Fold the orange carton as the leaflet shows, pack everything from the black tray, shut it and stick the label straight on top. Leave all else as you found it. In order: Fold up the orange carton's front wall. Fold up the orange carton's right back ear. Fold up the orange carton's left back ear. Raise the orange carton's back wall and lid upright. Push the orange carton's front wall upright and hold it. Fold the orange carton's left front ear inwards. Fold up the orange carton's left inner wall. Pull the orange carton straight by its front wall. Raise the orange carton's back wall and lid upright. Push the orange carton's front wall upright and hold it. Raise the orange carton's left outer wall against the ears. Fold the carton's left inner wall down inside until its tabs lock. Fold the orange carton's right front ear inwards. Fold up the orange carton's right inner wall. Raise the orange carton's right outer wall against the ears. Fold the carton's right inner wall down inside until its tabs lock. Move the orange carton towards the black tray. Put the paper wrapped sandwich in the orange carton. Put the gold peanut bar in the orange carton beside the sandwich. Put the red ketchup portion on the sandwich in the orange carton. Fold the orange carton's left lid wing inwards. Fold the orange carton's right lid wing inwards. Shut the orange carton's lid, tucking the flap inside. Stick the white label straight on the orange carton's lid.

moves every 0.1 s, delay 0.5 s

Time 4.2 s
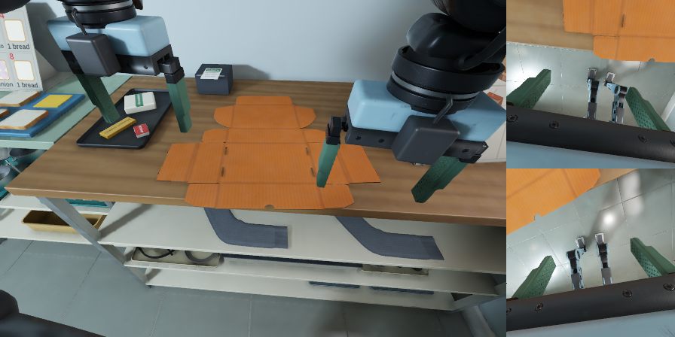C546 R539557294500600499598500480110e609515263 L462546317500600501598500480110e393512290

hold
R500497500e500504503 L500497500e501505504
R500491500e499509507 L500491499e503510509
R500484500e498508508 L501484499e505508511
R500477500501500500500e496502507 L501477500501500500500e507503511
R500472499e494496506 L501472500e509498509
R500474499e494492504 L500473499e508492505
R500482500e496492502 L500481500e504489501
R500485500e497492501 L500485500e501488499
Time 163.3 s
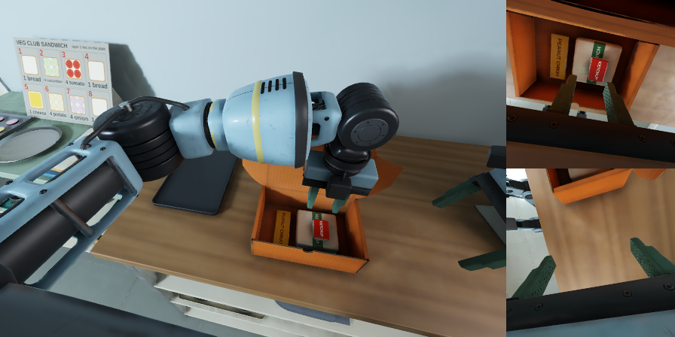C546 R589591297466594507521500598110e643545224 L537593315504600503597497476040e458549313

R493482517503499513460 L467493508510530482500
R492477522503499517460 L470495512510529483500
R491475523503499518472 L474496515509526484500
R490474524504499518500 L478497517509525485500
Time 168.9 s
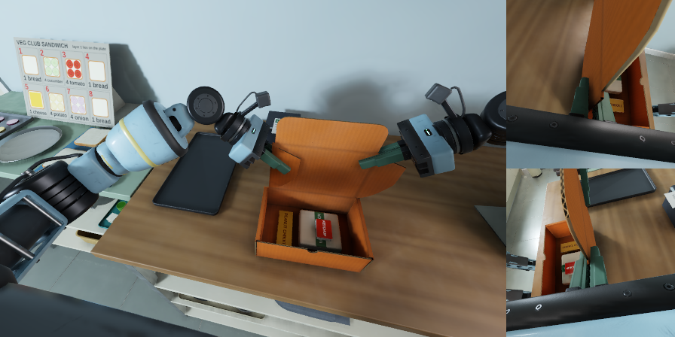C546 R556579329419557513516500599003e632552251 L521586336580558483479500402008e415576306

R510497499 L503503498
R525492496e508494488 L501503499
R536489493e510493483 Le499498501
R543488492e510495482
R548490495e508495484
R546495499
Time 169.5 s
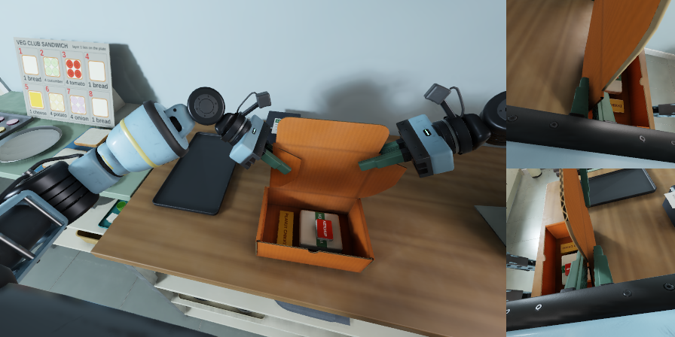C546 R556579329419557513516500599018e632553251 L522585336580557483479500402007e415576306

R535509512
R522524523
R512528526
R508524522
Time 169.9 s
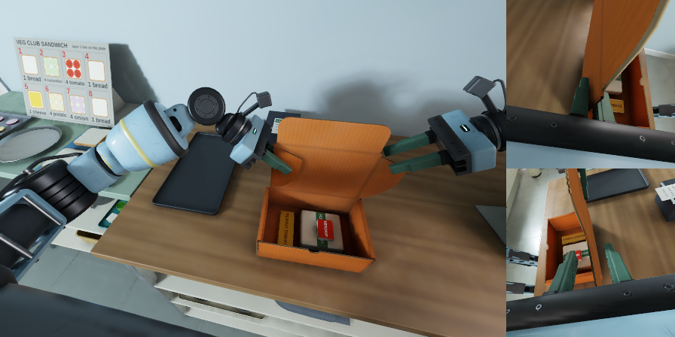C546 R570574326419557514517500599041e636550245 L522585335580557483479501402007e415576306

R504514513
hold
hold
hold
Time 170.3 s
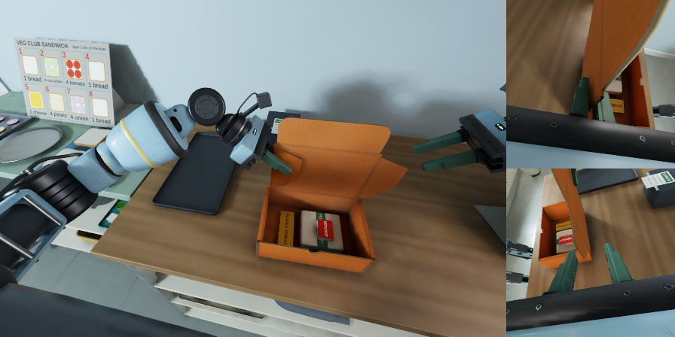C546 R586578331419557514517500599041e635552246 L522585335580557483479501402007e415576307

R490503501
R480506502500499500500
R477507502e497501504
R480506500500499500500e499500502
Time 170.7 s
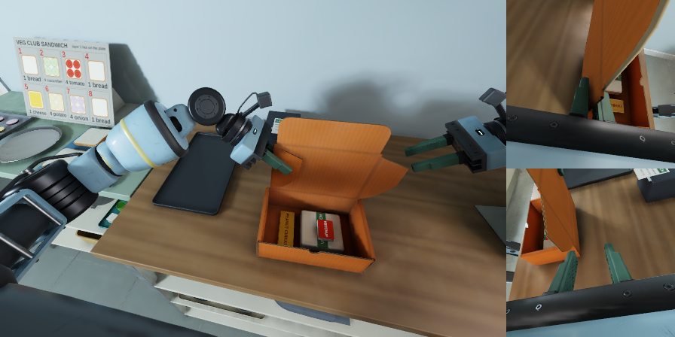C546 R588584337419557514517500599041e631554252 L522585335580557483479500402007e415576306

R489504490e505500492
R497503480500500500503
R499500477
R494501478500500500503
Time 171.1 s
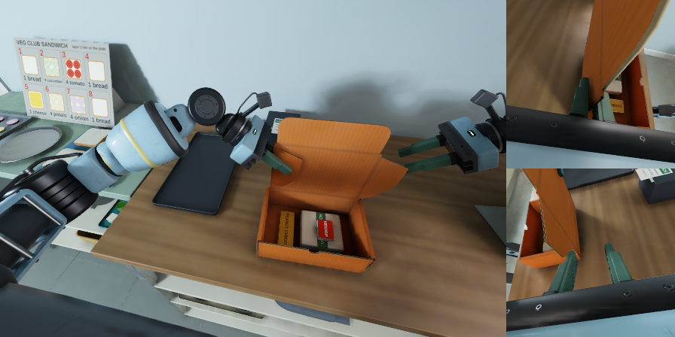C546 R584586337419557513516500599041e631555253 L522585335580557483479501402007e415576306

R489500482
R485500485499499501503
R481500489
R478500494 L500503502500499501500
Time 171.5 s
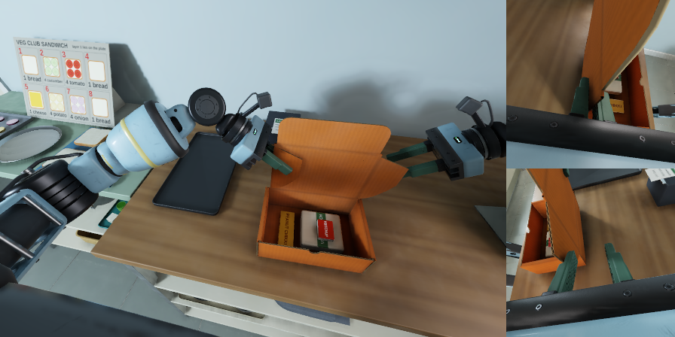C546 R578587333419557513516500599043e633555249 L522586335580557483479500402007e415576306

R477500499500500500500e498497505
R477500503500500500493
R478500506
R479500507500500500482
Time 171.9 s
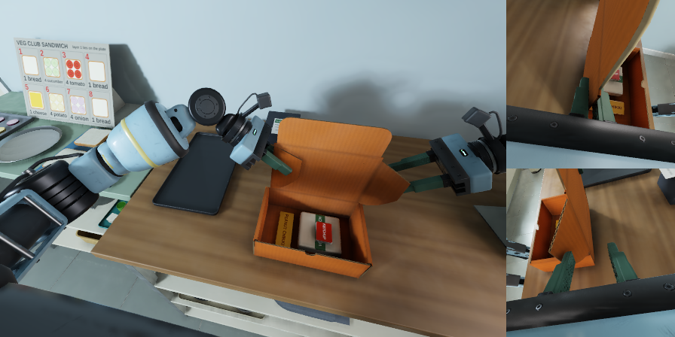C546 R574588325419557513515500599049e636556243 L522586335580557482478500402007e415576307

R481500507500499500500
R485499508500499500485
R488499508500498500500
R490500506501498501485
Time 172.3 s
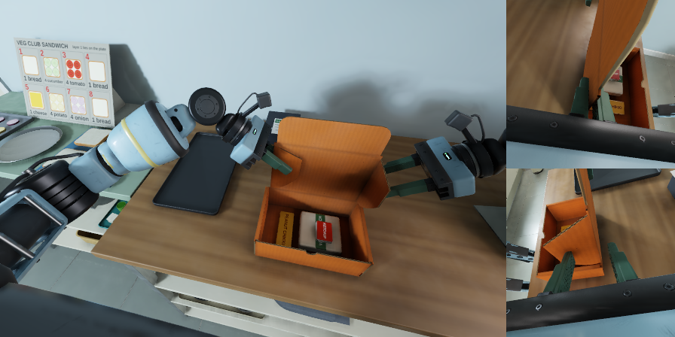C546 R565588323419557512515500599047e636555244 L522586336580557483479500402007e415576307

R494500505
R495500503500499500500
R496502502 L501503499
R497503501
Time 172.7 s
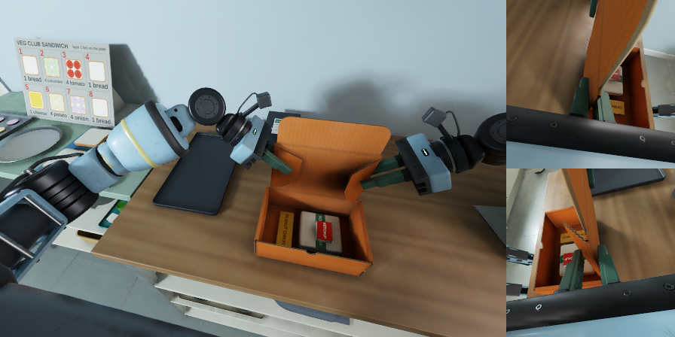C546 R558588326419558511514500599016e633556249 L522586336580557483479500402007e415576306

R497504501
hold
hold
L503502496499500501521
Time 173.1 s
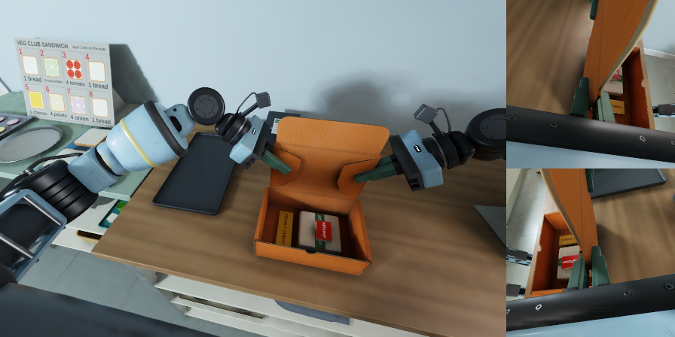C546 R556588328419558509512500599006e631556252 L521586336580557483479500402007e415576307

L502500493499499501540
L493499493500498500537
L480499496500498500529
L471500498
L466497501500500500484
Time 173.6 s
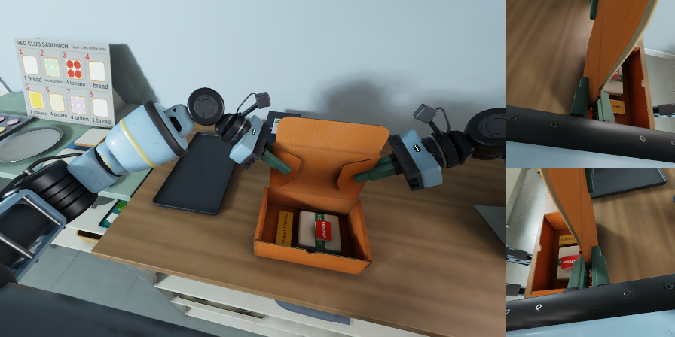C546 R556588328419557509511500599006e631556252 L521586336580557483479501402007e415576307

L465483508500500503500
L468467515501500506500
L479459524502500511500
L491459530503500516500e523456522
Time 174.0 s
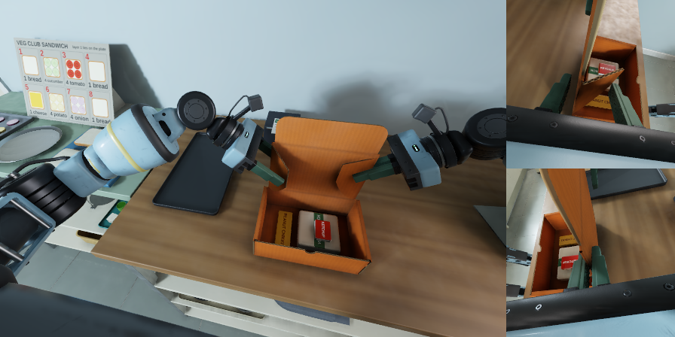C546 R555588328418557509511500599006e631557252 L516585333580557485482500402056e410576305

L507461532504500518500e539451525
L521465530504500518500e553451523
L535473520504500518500e561455517
L544482507504499518500e564460510
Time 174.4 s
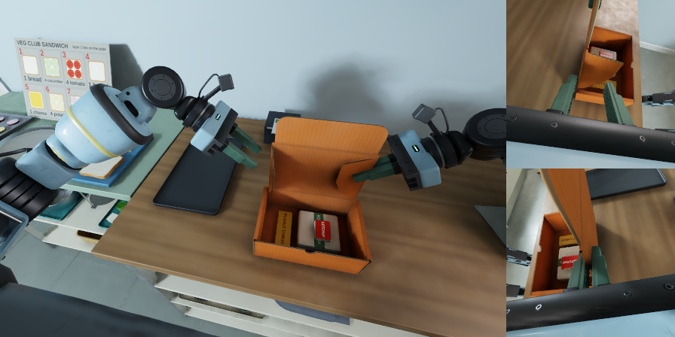C546 R555588328418557510511499599006e631557252 L502576337577563486482500402040e401571303

L549491497505499518500e565466503
L550496491505500517500e564471496
L548498489503500511500e556479492
L545499489502499505500
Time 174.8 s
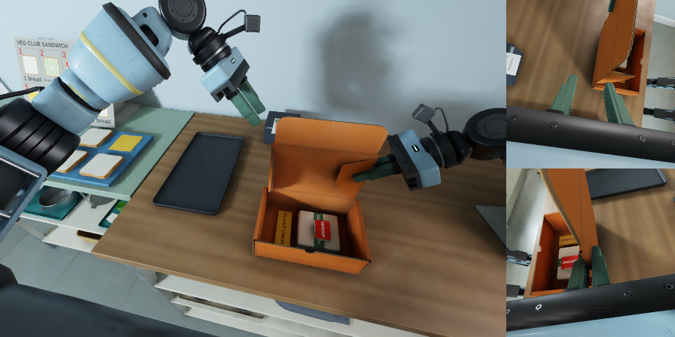C546 R555588328418557510511500599006e631557252 L507559350558581489481500402040e417551313

L540500491
L532500491
L516499485
L502499479500500500504
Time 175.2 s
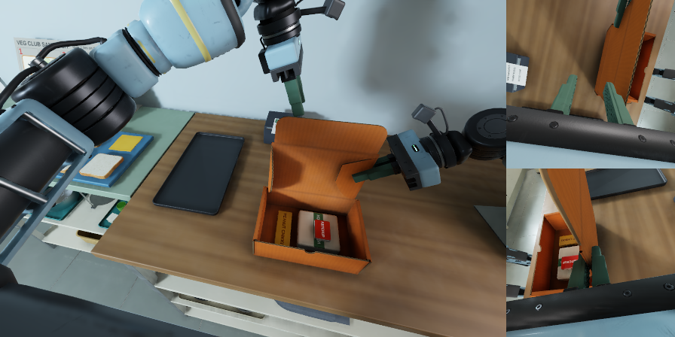C546 R555588328418557510511500599006e631557252 L528556347536593493481500402040e445536314

L495502478
L495506478500500500504
L496512481e485507505
Re500497501 L497517484499501500508
